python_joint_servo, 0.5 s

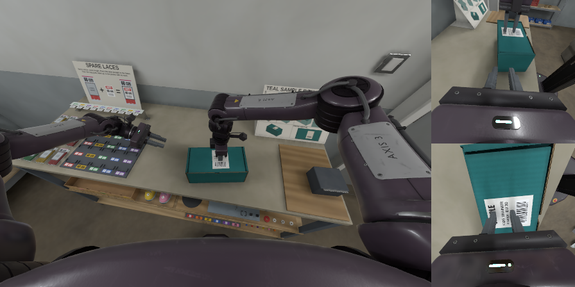R joints 95 11 -113 82 -68 6 70, 503 -21 979, 3 0 -100, -100 -3 -3, 30. L joints 89 52 -126 66 -15 71 -136, 546 250 1017, -7 -88 -46, -100 8 0, 24. Torso joints 844. Base. Head 0 52. Camera 132 2 1547, 61 0 -79, 0 -100 0
right.servo_j([1.661, 0.185, -1.971, 1.440, -1.192, 0.101, 1.229])
right.gripper.move(0.030)
left.servo_j([1.545, 0.914, -2.196, 1.152, -0.268, 1.231, -2.366])
left.gripper.move(0.024)
torso.move(0.844)
base.move(0.000, 0.000, 0.000)
head.move(-0.001, 0.908)

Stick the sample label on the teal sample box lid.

right.servo_j([1.818, 0.397, -1.979, 1.721, -1.222, 0.141, 1.275])
right.gripper.move(0.070)
left.servo_j([1.541, 0.914, -2.196, 1.153, -0.266, 1.228, -2.367])
torso.move(0.846)
